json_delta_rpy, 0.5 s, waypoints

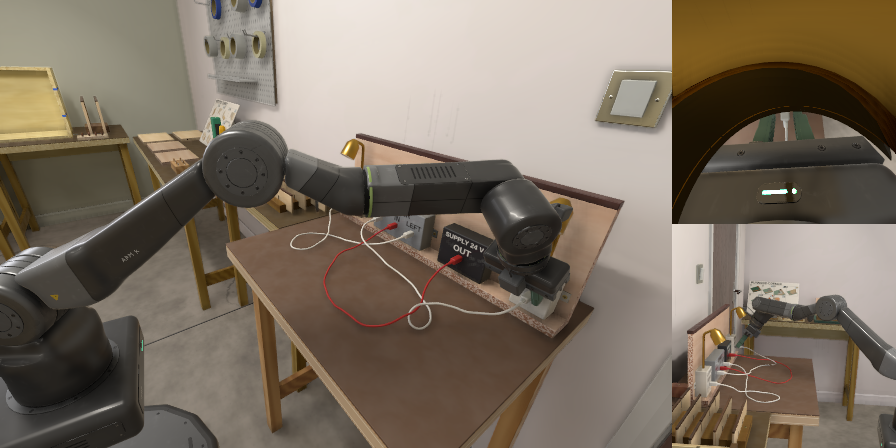R 826 -358 70, 57 7 -82, 13 -99 0, 25. Base. Camera 296 -590 425, 44 78 -44, 88 -48 3

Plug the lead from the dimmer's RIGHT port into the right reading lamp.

{"arm": {"position": {"x": -41.4, "y": -5.6, "z": 37.8}, "grip": 0.59}, "base": {"forward": 0.2, "left": -0.1, "turn_left": 0.0}}
